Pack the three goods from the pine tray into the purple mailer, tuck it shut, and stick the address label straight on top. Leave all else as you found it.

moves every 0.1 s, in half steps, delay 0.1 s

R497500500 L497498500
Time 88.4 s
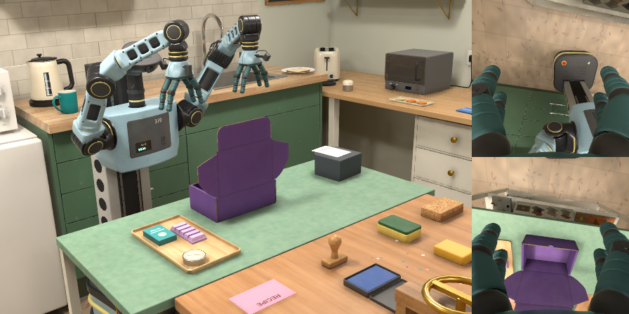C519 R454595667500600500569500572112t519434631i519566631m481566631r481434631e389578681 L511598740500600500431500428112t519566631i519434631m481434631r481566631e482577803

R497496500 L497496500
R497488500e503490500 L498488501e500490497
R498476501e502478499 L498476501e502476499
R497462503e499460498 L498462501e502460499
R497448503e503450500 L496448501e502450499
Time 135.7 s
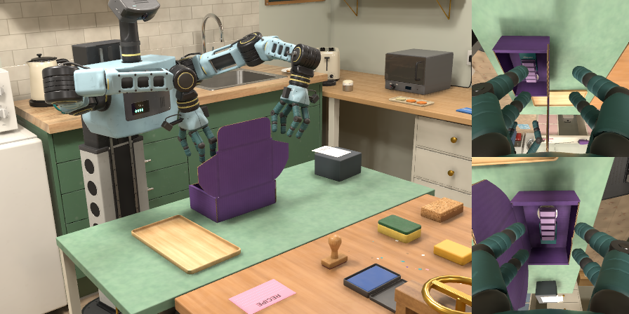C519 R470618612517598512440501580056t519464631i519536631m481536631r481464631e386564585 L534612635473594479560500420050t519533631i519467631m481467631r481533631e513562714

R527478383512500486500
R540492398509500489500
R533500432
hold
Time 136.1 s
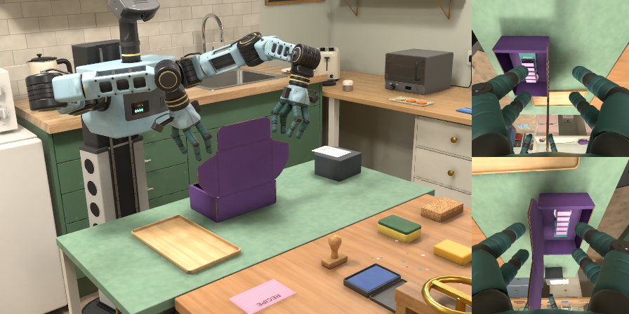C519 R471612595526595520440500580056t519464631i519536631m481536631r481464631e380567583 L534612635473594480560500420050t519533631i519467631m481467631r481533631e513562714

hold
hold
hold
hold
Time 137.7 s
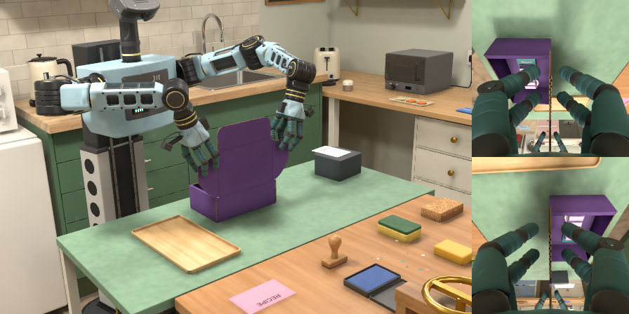C519 R476623592527594520440500580023t519480631i519519631m481521631r481478631e384570583 L531623633473594480560500420019t519517631i519481631m481482631r481516631e514564715

Rt500505500i500494500m500495500r500505500 Lt500495500i500505500m500505500r500494500
Rt500505500i500494500m500495500r500505500 L500500503500500500500t500495500i500505500m500505500r500494500
Rt500505500i500494500m500495500r500505500 Lt500495500i500505500m500505500r500494500
Rt500505500i500494500m500495500r500505500 Lt500495500i500505500m500505500r500494500
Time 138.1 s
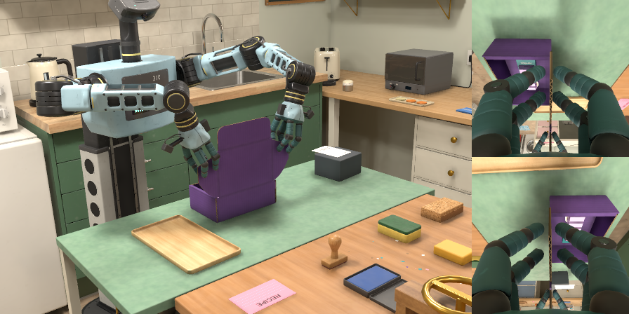C519 R476624593527594520440500580010t519486631i519513631m481516631r481484631e384571583 L530624633473594480560500420007t519511631i519487631m481487631r481509632e514565715

Rt500505500i500494500m500495500r500505500 Lt500495500i500505500m500505500
R498500504500504500500t500505500i500494500m500495500r500505500 L497498502500498500500t500496500i500505500m500503500r500499499
R496500508500516500500t500505500i500499499m500495500r500505500 L493498507500484500500t500497499i500505498m500506498r500493497
R494500512500532500500t499500500m500495500r500505500 L490500510500468500500t500492496i500514493m500515493r500484492
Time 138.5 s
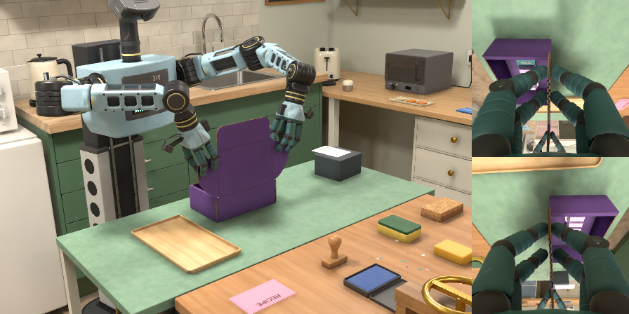C519 R476624593528594520441500580000t519491632i519508632m481510631r481490631e384571583 L530624633473594480560500420000t519507632i519491632m481490632r481507632e514565715

R492498516500544500500m500499500r500505500 L487500512500456500500t500486492i500522487m500522487r500476486
R491498519500550500500t500505498i500491497m500494498r500505498 L483498514500450500500t500485491i500523487m500524486r500475485
R492500520500552500500t500513495i500483493m500486493r500513493 L483498514500448500500i500522487e498468536
R492498520500552500500t500518491i500477488m500477487r500520488 L482498513500448500500r500477486
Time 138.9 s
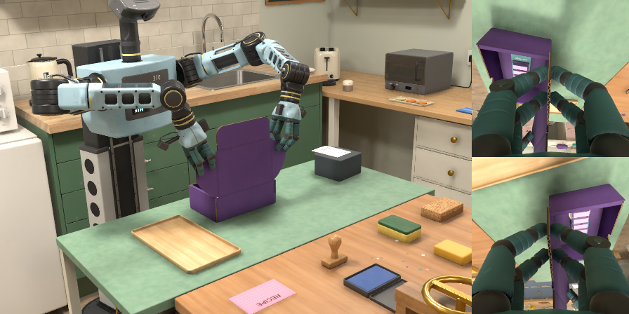C519 R475624595531594513460500592000t519491632i519506631m481509632r481493631e382570583 L529624635478594474577500436000t519506630i519492631m481491631r481505631e515562720

R495498521500552500500t500518490i500477486m500476486r500521487e495484503 L482498513500448500500
R495498521500552500500i500477487m500477487r500520488e501480504 L481498511500448500500i500521488e497480527
R498498521500552500500t500517491e506478505 L480498510500448500500e497482524
R498498521500552500500 L480498507500448500500e500490520
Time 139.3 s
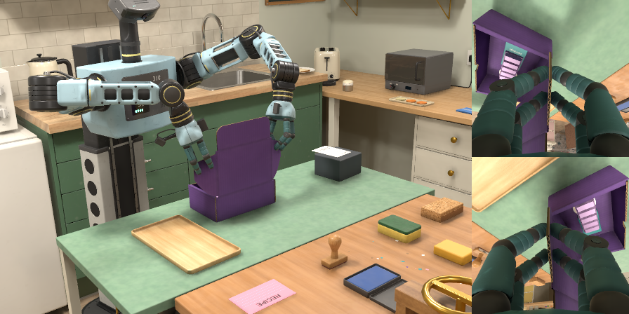C519 R474624597534594504487500599000t519492631i519505631m481508631r481494630e380568583 L527624636486594469592500460000t519506630i519493630m481491631r481505631e515557726

R501498522502552499500 L479498505500448500500e498488514
R502498520500552500500 L479498505500448500500e496486508
R504498522500552500500 L480498502500448500500e496488505
R505498521499554498500 L478498501500448500500e493486500
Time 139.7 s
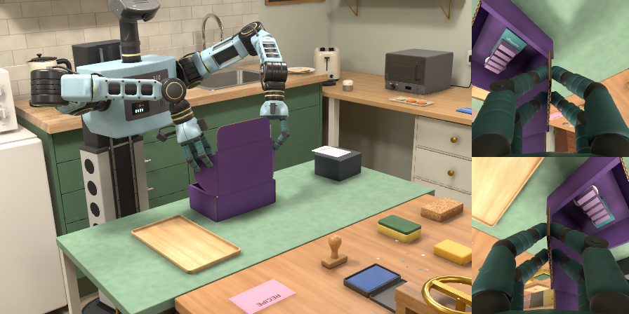C519 R474624600533594495516500599000t519492631i519505631m481507631r481494631e382565584 L524624637496594466599500487000t519506630i519493630m481492631r481505631e514554729

R507498520499554498500 L480498500500448500500e491486494
R507498520499552498500 L479498498500448500500e493490490
R508498519500552500500 L479498498500448500500e490486485
R510498517499552498500 L479498495500448500500e486482480
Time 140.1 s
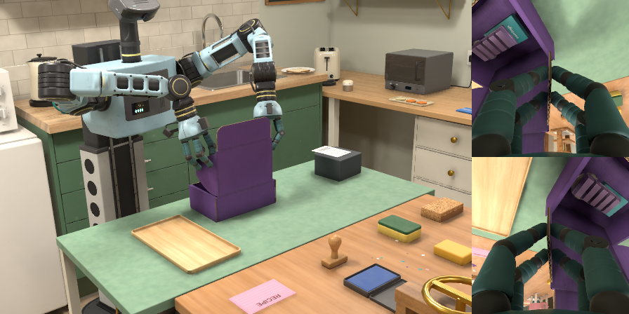C519 R475624602531594485543500590000t519492631i519505631m481507631r481494631e386562585 L521624637506594467599500516000t519506630i519493630m481492631r481505631e513552730

R510498517499552498500 L479498495500448500500e489488478
R512498516499552498500 L481498494500450500500e490492475
R510498515500544500500 L484498494500456500500e490494475
R512504531501528502500e547438545 L487498495500466500500
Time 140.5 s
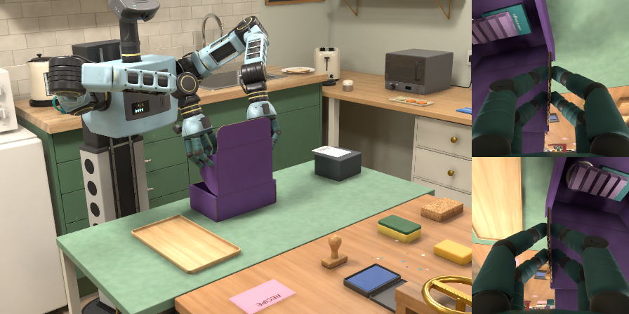C519 R477624605525594477567500575000t519492631i519505631m481507631r481493631e392559588 L519624636515594469590500543000t519506630i519493630m481492631r481505631e511549727

R508502521501524502500e546360605 L489498495500472500500
R504498509500524500500i500477486m500480488e546330644 L489496495500476500500
R503494493498526497500m500484490r500524487e536362636 L492496499500482500500
R503492488 L494496499500488500500
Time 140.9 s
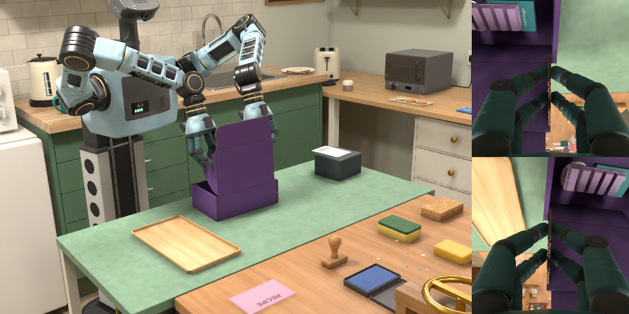C519 R478625608521594475576501564000t519492631i519505631m481504630r481491631e399543599 L517624636520594472582500557000t519506630i519493631m481493630r481506631e509548724

hold
Rm499480489
hold
hold
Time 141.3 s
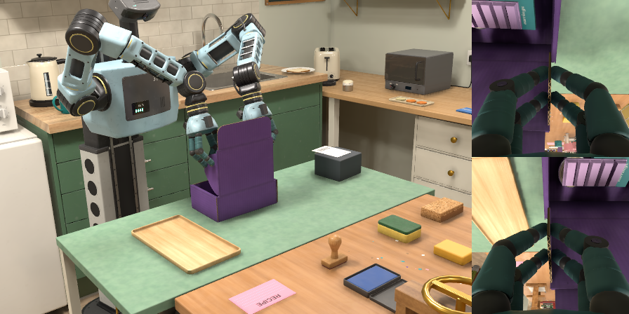C519 R479624606521594473580500560000t519492631i519505631m481507630r481493630e402534610 L517624635521594472580500560000t519506630i519493631m481492631r481505631e508547723

hold
hold
R495500496500484500500t500509496i500488494m500489495r500511495 L502500503500516500500t500493497i500511495m500512495r500487494
R490500493500470500500t501500500i500499500m500501500r500501500 L507500507500530500500t500499500i500499500m500501500r500501500
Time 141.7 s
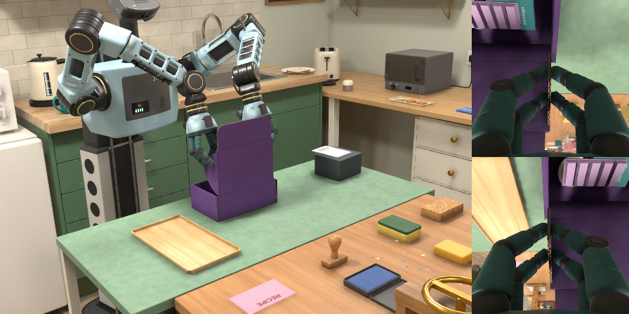C519 R478624606521594473580500560000t519492631i519505631m481507630r481493630e402533610 L517624635521594472580500560000t519506630i519493631m481492631r481505631e508547723

R486500490500456500500t500498500i500502500m500502500r500498500 L511500509500544500500t500502500i500498500m500498500r500502500
R486498490499452498500t500496500i500504500m500504500r500496500 L513498511500548500500t500504500i500496500m500496500r500504500
R487498489499450498500t500491499i500512499m500510499r500490499e456534448 L514498510500550500500t500510499i500490499m500490499r500512499
R489498488500450500500t500487499i500515500m500512500r500487500e454548439 L516498508500550500500t500515500i500488500m500487500r500516499
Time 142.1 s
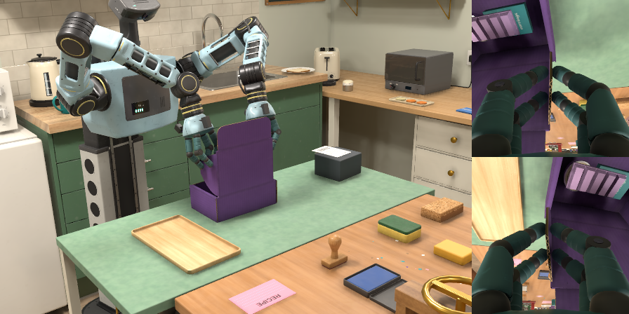C519 R477624605526594478565500576005t519488632i519509631m481510631r481490631e397535606 L519624636514594469591500540005t519510631i519489631m481489631r481509632e511550727

R488500487500450500500t500488499i500511500r500490500e453558435 L515498507500552500500t500514499i500491500m500491500r500511499
R487500485500450500500t500492499e453562438 L516498506500550500500t500510500r500505500
R483498487500450493500t500499500e444564442 L517496510494550502500t500501500
R479494488501452487500t500503500e430568444 L517494517488548504500t500497501
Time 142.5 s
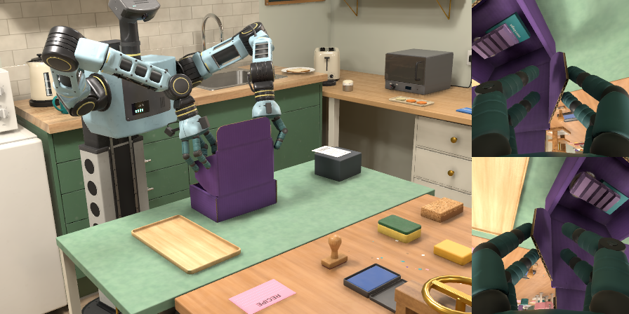C519 R475624602531594486541500591030t519474630i519521631m481521631r481479631e389542596 L521624637505594466599500514031t519526630i519479631m481479631r481522631e515555730

R470490492503454483500t500504501e414574448 L517490530483546507500
R459486495503454480500e403580457 L518486539481546508500
R450486496502454479500e395584467 L518486546481546508500t500499500
R447486494504454478500e395588477 L521486549481546508500
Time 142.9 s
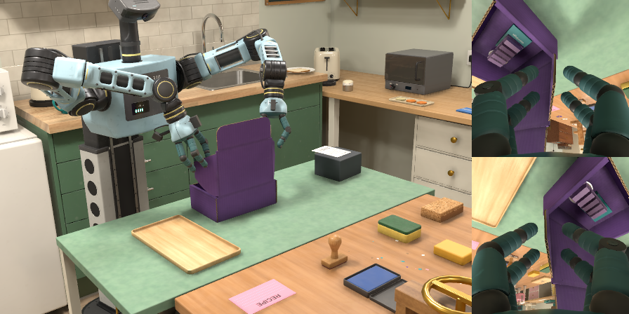C519 R471622601542591496517496599027t519478631i519521631m481521631r481478631e377553588 L524623641492591459599504488028t519522631i519479631m481478631r481522631e518561738

R446490490504454478500e400588488 L524492547481546508500
R448498483503454480500 L529498543480546510500
R454510474503454480500 L536508536480546510500
R461520466503454480500 L543518529480546510500
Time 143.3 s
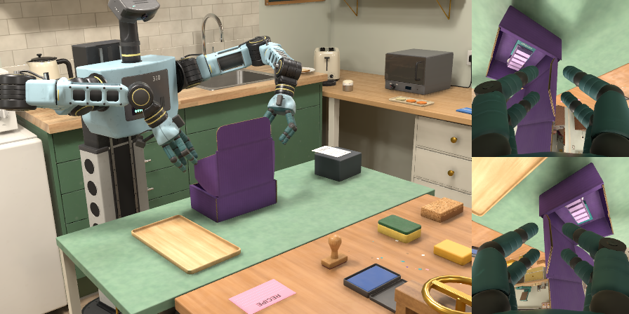C519 R463621600552585509491495599027t519478631i519521631m481521631r481478631e360567585 L528621648476585454593506463028t519522631i519479631m481478631r481522631e520567747

R470526462502454479500 L546526519481546508500
R482532461502454479500 L543532509481546508500
R502538462502454479500 L536540489480546507500
R523544464502454479500 L527546469480546507500
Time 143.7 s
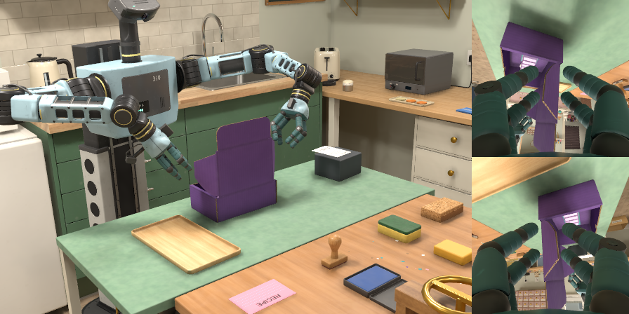C519 R459625594556579524466495594027t519478631i519521631m481521631r481478631e351576587 L534625651460579453580506441028t519522631i519479631m481478631r481522631e521575745

R541548468502456479500 L518550450480546507500
R549548472502458479500 L511550443481542508500
R540536481501470484500 L503536456486530505500
hold
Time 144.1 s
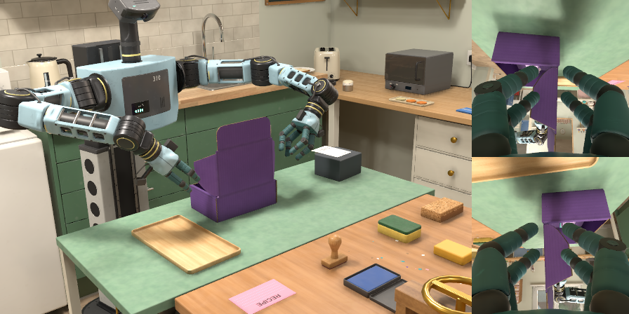C519 R465633589557572540444498583027t519478631i519521631m481521631r481478631e358577584 L538633643445572457563502422028t519522631i519479631m481478631r481522631e521583730

L497506492
hold
hold
hold
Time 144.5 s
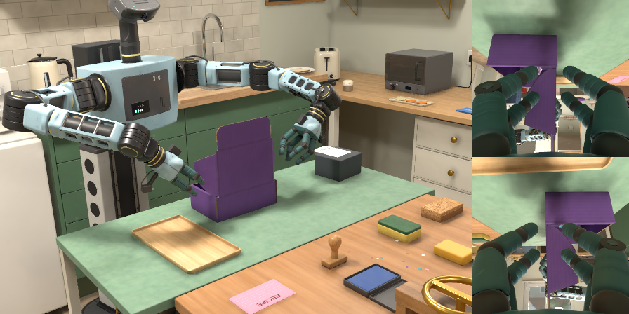C519 R467634588557571542440500580027t519478631i519521631m481521631r481478631e363578583 L537634642443571458559500420028t519522631i519479631m481478631r481522631e520586723

hold
hold
R498498501 L496498501
hold
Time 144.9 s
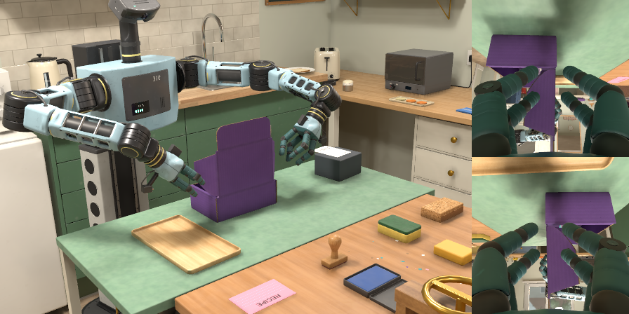C519 R467634588557571542440500580027t519478631i519521631m481521631r481478631e363578583 L538634641443571458560500420028t519522631i519479631m481478631r481522631e520586723

hold
R498500501
hold
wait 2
R512498516499502498500 L479498488497500500500
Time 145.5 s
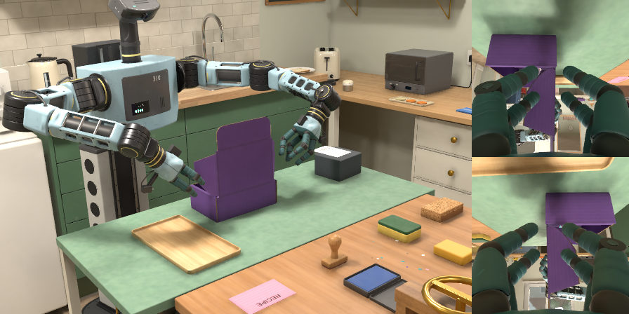C519 R467634588557571542440500580027t519478631i519521631m481521631r481478631e363578583 L537634641443571458560500420028t519522631i519479631m481478631r481522631e520586723

R527498530496502498500 L461498474494502499500
R539498541 L445498461
R545500542496502498500 L441498459496502498500
R546500541e545488495 L438500458
